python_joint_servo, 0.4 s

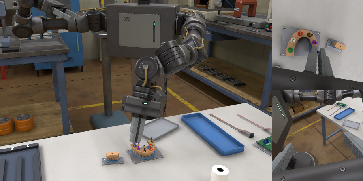R joints 75 63 -26 122 -66 51 -97, 379 -227 340, -8 90 -42, 99 13 10, 110. L joints 78 7 -37 35 -69 -53 120, 794 177 50, 46 -5 -88, 48 -82 30, 6. Torso joints 606. Camera 1464 377 480, -89 -26 -37, -28 96 0
right.servo_j([1.314, 1.107, -0.447, 2.137, -1.145, 0.888, -1.695])
right.gripper.move(0.110)
left.servo_j([1.354, 0.126, -0.642, 0.603, -1.199, -0.919, 2.099])
left.gripper.move(0.006)
torso.move(0.606)

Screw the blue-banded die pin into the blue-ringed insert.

left.servo_j([1.353, 0.127, -0.643, 0.609, -1.200, -0.922, 2.103])
left.gripper.move(0.003)
